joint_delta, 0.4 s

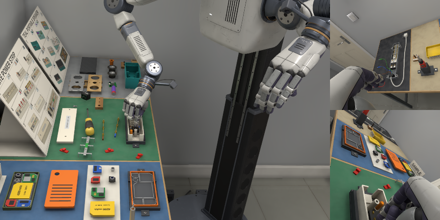R joints 48 52 -122 115 136 52 -68, 352 -151 44, 26 14 -96, 85 45 30, 0, tips 21 44 81, 17 47 124, 6 44 75, -10 40 66, -22 39 60. L joints -9 75 41 120 78 -89 19, 428 455 466, 0 0 -100, -100 0 0, 96, tips 15 12 123, 21 -106 124, 4 -106 125, -13 -107 122, -28 -104 102. Torso joints 880. Base. Camera 1131 881 846, -58 -65 -49, -78 62 10

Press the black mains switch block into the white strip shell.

R490491502477490493513500t500500500i499502501m500500500r500500500l500500500 L500506494497501506502500 B500500500
